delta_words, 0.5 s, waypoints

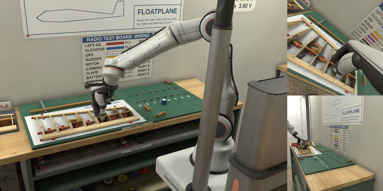R -171 623 1197, 3 100 -1, -47 2 88, 6, tips 21 51 177, 34 78 179, 9 79 178, -14 59 84, -31 57 76. Camera 669, 2 40 92, 100 -4 0

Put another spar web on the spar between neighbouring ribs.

R up 3 open 4t500497500i500503500m500503500r500500501l501500500
